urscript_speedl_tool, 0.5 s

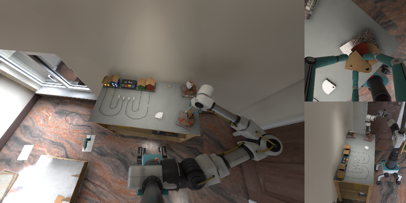R 314 806 327, 0 100 0, 1 0 -100, 40, tips 0 -26 198, 22 14 199, -23 14 199. Base. Camera 964, 0 89 46, 100 1 0

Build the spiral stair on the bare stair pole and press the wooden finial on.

speedl(in_tool([0.000, 0.001, 0.017, 0.00, 0.00, 0.00]), a=5)
rq_move(218)
set_thumb([0.000, -0.002, 0.002])
set_index([0.000, -0.001, -0.002])
set_middle([0.002, 0.001, 0.000])
set_base([0.000, 0.000, 0.000])
